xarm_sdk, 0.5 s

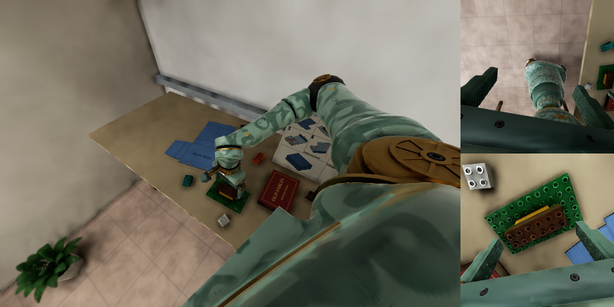R 360 -242 71, 3 0 -100, 99 10 2, 106. L 469 204 439, 0 -1 -100, 0 -100 1, 110. Base. Head -41 49. Camera 131 -52 594, 50 -44 -75, -66 -75 0
right.set_servo_cartesian([359.8, -242.4, 70.7, 178.6, 0.1, 95.7])
right.set_gripper_position(821)
left.set_servo_cartesian([469.0, 203.5, 439.3, 179.7, 0.0, 0.0])
left.set_gripper_position(850)
base.move(0.0, 0.0, 0.0)
head.move(-41.3, 48.6)

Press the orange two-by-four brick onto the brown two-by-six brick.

right.set_servo_cartesian([363.1, -255.2, 72.1, 175.8, 1.2, 63.6])
left.set_servo_cartesian([469.2, 203.5, 439.1, 179.7, 0.0, 0.0])
base.move(0.1, 0.0, 0.0)
